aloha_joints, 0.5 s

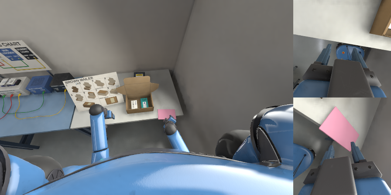R joints -12 -28 110 -25 -51 -23, 379 -228 59, 58 -22 -79, 53 -63 57, 55. L joints 6 -7 113 1 -96 -6, 427 249 122, 17 0 -99, 0 -100 0, 68. Torso joints 830. Base. Camera 98 -8 901, 52 -6 -85, -12 -99 0
[0.109, -0.114, 1.967, 0.019, -1.682, -0.103, 0.72, -0.211, -0.483, 1.914, -0.443, -0.898, -0.404, 0.58, 0.830, 0.000, 0.000, 0.000]

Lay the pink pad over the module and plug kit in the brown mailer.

[0.109, -0.115, 1.968, 0.019, -1.682, -0.103, 0.72, -0.190, -0.525, 1.857, -0.532, -0.644, -0.637, 0.58, 0.830, 0.000, 0.000, 0.000]
